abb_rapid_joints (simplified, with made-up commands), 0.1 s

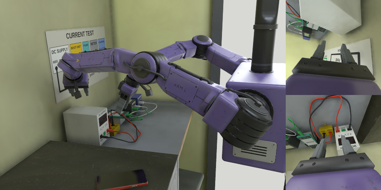R joints 116 21 69 91 70 76 -141, 594 -29 147, 45 7 -89, -17 99 0, 50. L joints 119 -10 -5 35 67 -68 -48, 753 46 224, 41 -58 -71, 84 54 4, 50. Torso joints 736. Base. Camera 22 838 512, 45 -85 -29, -89 -46 -5
T_ROB_R: MoveAbsJ [116.3,21.3,68.8,90.9,69.6,76.5,-141.1], v10, fine, tool0;
T_ROB_R: g_MoveTo 50.0;
T_ROB_L: MoveAbsJ [119.0,-9.5,-5.0,35.4,67.5,-68.0,-48.4], v10, fine, tool0;
T_ROB_L: g_MoveTo 49.6;
Set_torso [735.9];
Set_base [0.0,0.0,0.0];

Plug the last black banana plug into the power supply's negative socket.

T_ROB_R: MoveAbsJ [118.0,29.2,68.4,97.4,68.7,77.3,-143.0], v400, fine, tool0;
T_ROB_L: MoveAbsJ [119.1,-9.5,-5.0,35.7,67.5,-67.8,-48.6], v20, fine, tool0;
Set_base [0.2,0.0,0.0];
